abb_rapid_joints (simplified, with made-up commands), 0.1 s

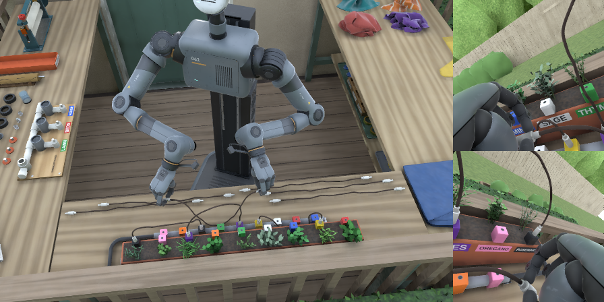R joints 48 31 -63 103 12 -91 91, 604 -27 137, 15 2 -99, 94 -32 14, 0, tips 17 35 107, 25 57 109, 6 45 63, -14 43 56. L joints -8 41 -25 136 -20 -93 82, 466 305 154, 30 12 -95, -66 -69 -30, 0, tips 16 -35 107, 25 -57 109, 6 -45 63, -14 -42 57. Torso joints 734. Base. Camera 1218 467 1412, -56 -22 -80, -33 94 -3
T_ROB_R: MoveAbsJ [48.1,31.3,-62.7,103.3,11.7,-90.5,91.3], v10, fine, tool0;
T_ROB_R: g_MoveTo 0.0;
T_ROB_R: Set_thumb [16.5,34.7,107.1];
T_ROB_R: Set_index [24.9,57.3,109.4];
T_ROB_R: Set_middle [5.6,44.8,63.4];
T_ROB_R: Set_ring [-13.5,42.6,56.3];
T_ROB_L: MoveAbsJ [-8.0,40.7,-24.5,135.7,-20.3,-92.5,81.9], v10, fine, tool0;
T_ROB_L: g_MoveTo 0.0;
T_ROB_L: Set_thumb [16.4,-35.4,107.1];
T_ROB_L: Set_index [24.9,-57.4,108.8];
T_ROB_L: Set_middle [5.6,-45.1,63.3];
T_ROB_L: Set_ring [-13.5,-42.4,56.6];
Set_torso [734.4];
Set_base [0.0,0.0,0.0];

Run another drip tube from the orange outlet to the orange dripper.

T_ROB_R: MoveAbsJ [47.2,30.1,-59.1,104.3,13.1,-88.3,95.8], v200, fine, tool0;
T_ROB_R: Set_thumb [18.8,42.6,104.0];
T_ROB_R: Set_index [23.9,48.5,104.1];
T_ROB_R: Set_middle [5.6,44.8,63.3];
T_ROB_R: Set_ring [-13.4,42.3,56.7];
T_ROB_L: MoveAbsJ [-3.7,34.7,-29.4,134.7,-26.2,-94.4,88.6], v300, fine, tool0;
T_ROB_L: Set_thumb [18.6,-42.8,103.9];
T_ROB_L: Set_index [23.9,-49.8,104.5];
T_ROB_L: Set_middle [5.6,-45.1,63.2];
T_ROB_L: Set_ring [-13.3,-41.6,57.0];
Set_base [-0.1,0.0,0.0];
